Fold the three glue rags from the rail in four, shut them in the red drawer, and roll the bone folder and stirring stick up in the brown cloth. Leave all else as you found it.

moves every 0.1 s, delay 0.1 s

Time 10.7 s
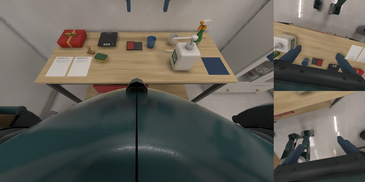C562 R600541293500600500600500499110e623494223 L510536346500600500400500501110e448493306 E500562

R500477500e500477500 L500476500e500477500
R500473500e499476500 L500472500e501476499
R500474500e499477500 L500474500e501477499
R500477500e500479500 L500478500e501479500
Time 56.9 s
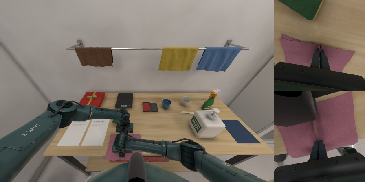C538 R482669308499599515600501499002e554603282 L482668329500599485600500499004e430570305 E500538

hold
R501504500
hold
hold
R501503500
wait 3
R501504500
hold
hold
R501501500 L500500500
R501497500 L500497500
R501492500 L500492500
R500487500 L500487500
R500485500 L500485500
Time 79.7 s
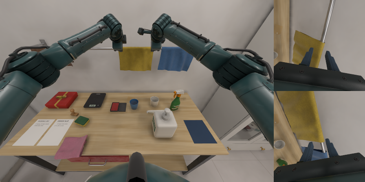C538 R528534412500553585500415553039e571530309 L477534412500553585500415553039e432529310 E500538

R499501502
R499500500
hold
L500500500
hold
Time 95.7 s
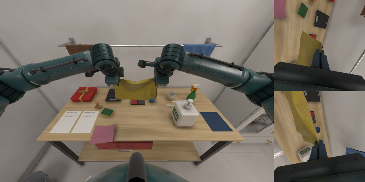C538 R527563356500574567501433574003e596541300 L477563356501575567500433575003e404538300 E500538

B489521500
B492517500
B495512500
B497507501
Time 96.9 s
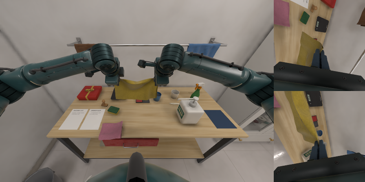C538 R527563356500574567501433574003e598541301 L477563356501574567500433574003e405538301 E500538

R505510506 L504510506
R510521513 L509522513
R516535521 L515535520
R519543525 L519542524
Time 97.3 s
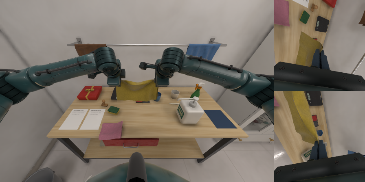C538 R530569359500574567501433574003e600545299 L479569360500575567500433575003e409542303 E500538

R520545525 L519545525
R520543523 L519544524
R519541521 L518542521
R517540519 L516540519
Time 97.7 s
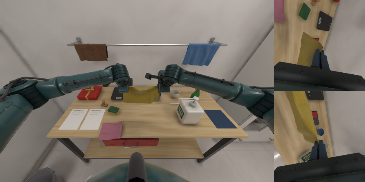C538 R539587370501574567501433574003e603554296 L487587370500575566500434575003e418551307 E500538

R516538517 L515538517e519514504
R514537515e501511496 L513536515e518515503
R513535513 L512534513e518515502
R511532511 L511533511
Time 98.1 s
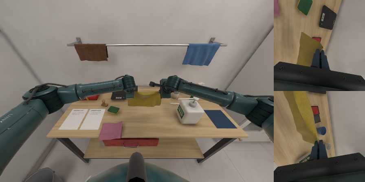C538 R545603377501574567501433574003e604559294 L493603377500575566500434575003e426558308 E500538

R509530508 L509530509501501500500
R508528507 L508529507
R506527505 L506527505
R504525504 L504525503
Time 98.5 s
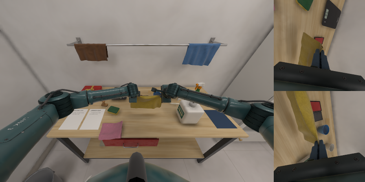C538 R549615380500574567501433574003e603564293 L497616381501574567500433574003e432564308 E500538

R502523501 L502523501
R501521499 L500521499
R500519496 L500519497
R500517494 L500517494
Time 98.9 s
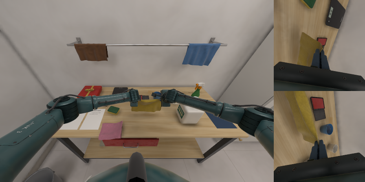C538 R550625381501574567500433574003e602568292 L497625381501574567500433574003e434568306 E500538

R499516492 L500516492
R499515491 L500515491
R500513490 L500513490
R501512489 L500512489
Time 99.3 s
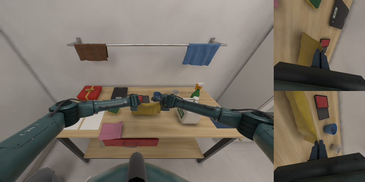C538 R550632377500574567501433574003e602572291 L498632378501574567500433574003e434572305 E500538

R500511488 L500511487
R500510486 L500510486e497503498
R500509484 L500509485
R501509484 L499509484
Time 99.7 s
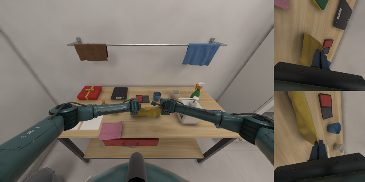C538 R550636372501574567501433574003e604574288 L498636372501574567500433574003e432574304 E500538

R500510484499500500500 L500510484
R500510485e504502495 L500510485
R500511485e504502495 L500510486
R500511486 L500511486
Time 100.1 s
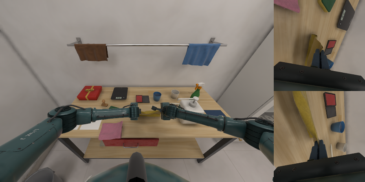C538 R550640365501574567500433574003e606575285 L497640366501574567500433574003e431577302 E500538

R500511486 L500512486
R500511487 L500512487
R500512487 L500512487
R500512487 L500512487
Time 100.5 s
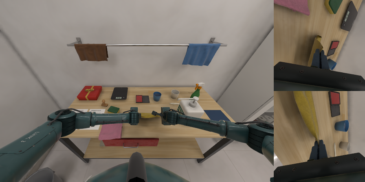C538 R550645360501574567500433574003e607578283 L497645360501574567500433574003e430580300 E500538

R500513487 L500512487
R500513487 L500512487
R500513487 L500513487
R500513488 L500513487
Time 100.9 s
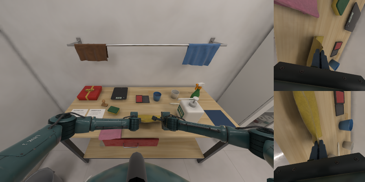C538 R550650354501574567500433574003e607581280 L497650355501574567500433574003e429583298 E500538

R500514487 L500514487
R500514487 L500514488
R500513487 L500514487e502505497
R500512488 L500513488
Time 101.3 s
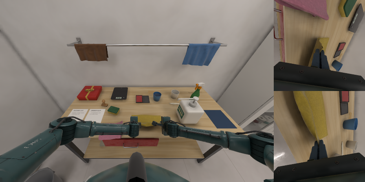C538 R550656349501574567500433574003e607584277 L497656349501574567500433574003e430587296 E500538

R500511489 L500511489
R500510489 L500510489
R500509489 L500509488
R500508489 L500508489
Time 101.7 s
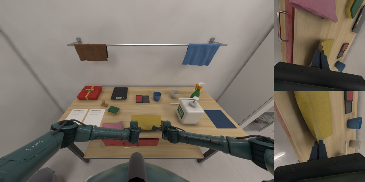C538 R550661344501574567500433574003e607586275 L497661345501574567500433574003e430589294 E500538

R500508490 L500507490
R500508490 L500507490
R500507490 L500507491
R500506491 L500506491
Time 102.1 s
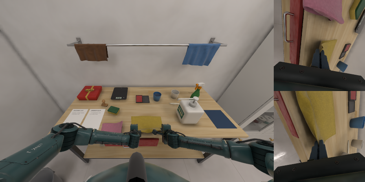C538 R550664340501574567500433574003e608588273 L497664340501574567500433574003e430591292 E500538

R500503493e501500499 L500504492
R500502495e501499500 L500502495
R500501498e500499500 L500501498
hold
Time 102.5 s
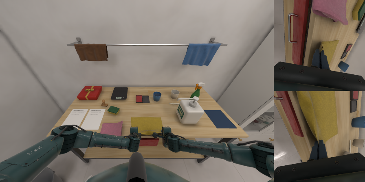C538 R550665337501574567500433574003e608588272 L497665338501574567500433574003e430592292 E500538

hold
hold
hold
R499500500500500500520 L500500500500500500521
hold
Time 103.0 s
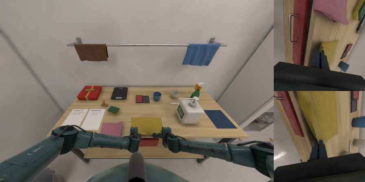C538 R550666337501574567500433574003e608588272 L497666338501574567500433574007e430592292 E500538

R500500500
hold
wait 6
R500500498 L500500499
R500500496 L500500498
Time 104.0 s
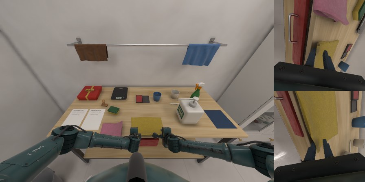C538 R550666337501574567500433574023e608588272 L497666338501574567500433574024e430592292 E500538

R500500493 L499500495
R500499491 L499499492
R500499490 L500499490
R500499489 L501499488
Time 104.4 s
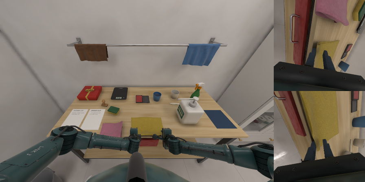C538 R550665334501574567500433574023e609588271 L497665335501574567500433574024e429593291 E500538

R500499489 L500499487
R500499489 L500499487
R500494488 L497497486
R500488487 L492495485
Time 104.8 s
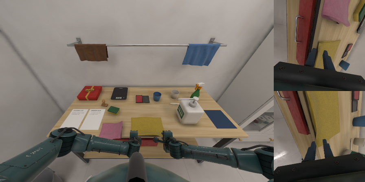C538 R549665330501574567500433574023e610588268 L497665330501574567500433574024e428594289 E500538

R500478487 L486493483e485497499
R499470488 L481491481
R499463489e512485499 L477489481
R499460490e511484500 L475489481
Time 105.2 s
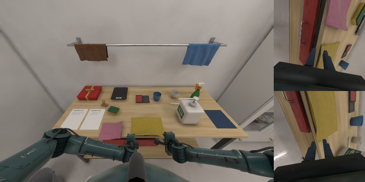C538 R549654324501574567500433574023e615583267 L491661322501574567500433574024e419592288 E500538

R499461492e510484501 L477489481
R499463495498500500500 L480489483
R499462497496500500500 L483489484501500501500
R499462497496500500500 L483490484
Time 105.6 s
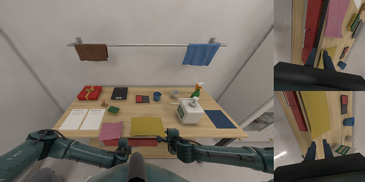C538 R549639321501576565500435576023e619577268 L482657315501574567500433574024e410590285 E500538

R498461497496500500500 L484490484501500500500
R498460497495500500500 L484489485502500500500
R498458497495500500500 L484489485
R499457498496500500500 L484489485
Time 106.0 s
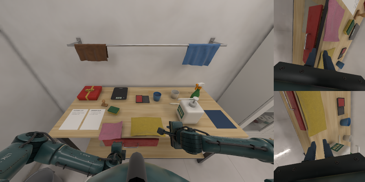C538 R548622319500580560500440580023e621570270 L475652308501573569501431573024e403588282 E500538

R499455498496500500500 L485489485501500500500
R498454498495500500500e499478515 L486489486e488494495
R497453499495500500500 L486489486501499500500
R498452500495500500500 L486488488502499500500
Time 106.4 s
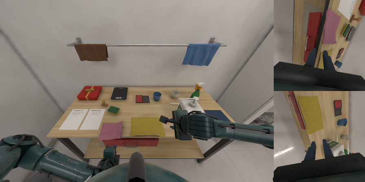C538 R547602318500584555500445584023e620562276 L469647302501572569501431572024e398585279 E500538

R498456499496500500500 L488489489
R498464499497500500500 L491491491
R499478499 L495495494
R500490500499501500500
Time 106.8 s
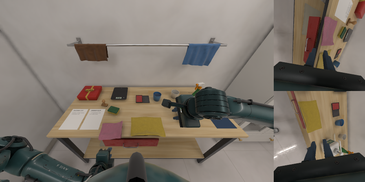C538 R546585318500586551500449586023e619555281 L464643298500571571500429571024e394584276 E500538

hold
hold
hold
hold
B500499500
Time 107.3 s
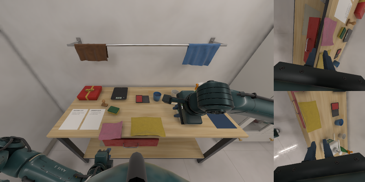C538 R546584318500587550501450587023e618555281 L464643297500571571500429571024e394584276 E500538

B499495500
B497489500
B494481500
B492474500
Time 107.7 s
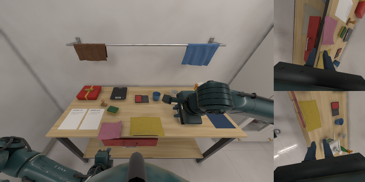C538 R546584318500587550501450587023e619555281 L464643297500571571500429571024e394584276 E500538

B491469500
B491467500
B491468500
B492471500
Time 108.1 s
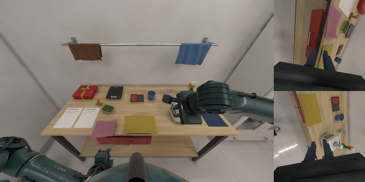C538 R546584318500587550501450587023e618555281 L464643297500571571500429571024e394584276 E500538

B493477500
B495484500
B498492500
hold
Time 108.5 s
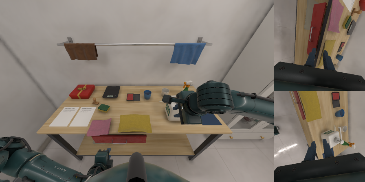C538 R546584318500587550501450587023e618555282 L464643298500571571500429571024e393584276 E500538

hold
hold
hold
hold
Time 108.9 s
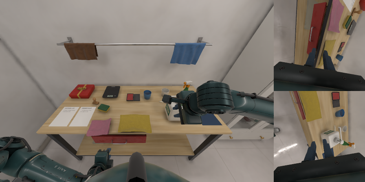C538 R546584318500587550501450587023e618555281 L464643297500571571500429571024e394584276 E500538

hold
hold
R500502500 L500502500
R500505500e500505500 L500505500e500505500
R500510500e500511500 L500510500e500511500
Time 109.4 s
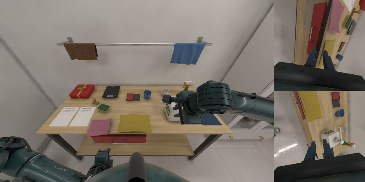C538 R546584318500587550501450587023e618556281 L464643297500571571500429571024e394584276 E500538

R500515500e500516500 L500515500e500517500
R500520500e500520500 L500520500e500520500
R500524500e500523499 L500524500e501522500
R500527500e501524499 L500527500e501523499
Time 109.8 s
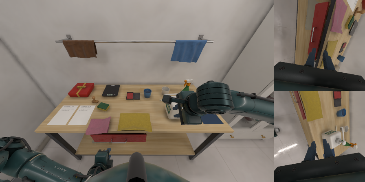C538 R546584318500587550501450587023e618556281 L464643297500571571500429571024e394585276 E500538

R500526500e501523499 L500525500e501523499
R500523500e500522500 L500522500e500522500
R500521500e500522500 L500521500e500522500
R500521500e500522500 L500522500e500522500
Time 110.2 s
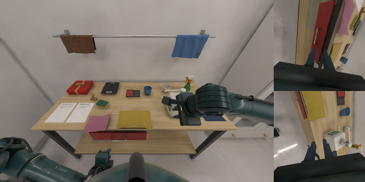C538 R546586318500587550501450587023e619557281 L464645297500571571500429571024e394585276 E500538

R500522500e500522500 L500522500e500522500
R500522500e500522500 L500522500e500522500
R500521500e500521500 L500521500e500522500
R500521500e500522500 L500522500e500522500
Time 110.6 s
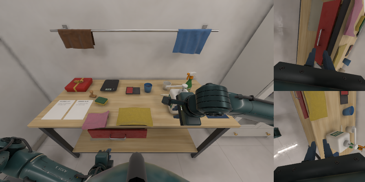C538 R546586318500587550501450587023e619557281 L464645297500571571500429571024e394585276 E500538

R500523500e500522500 L500522500e500522500
R500522500e500522500 L500521500e500522500
R500521500e500522500 L500521500e500522500
R500521500e500522500 L500522500e500522500
